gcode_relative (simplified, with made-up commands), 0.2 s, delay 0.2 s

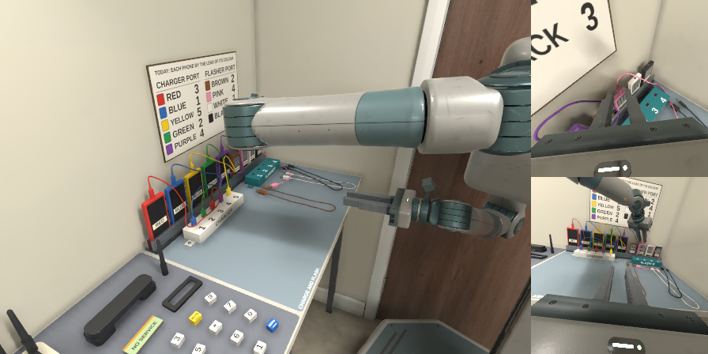R 372 133 113, 96 28 -10, 28 -96 1, 26. L 855 118 151, 69 -26 -67, -35 -94 0, 27. Base. Camera 7 814 569, 64 -61 -46, -69 -72 -1

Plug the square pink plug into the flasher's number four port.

T2 G91 G1 X-21.5 Y-0.2 Z2.9 A4.6 B7.7 C-9.6 S27.4
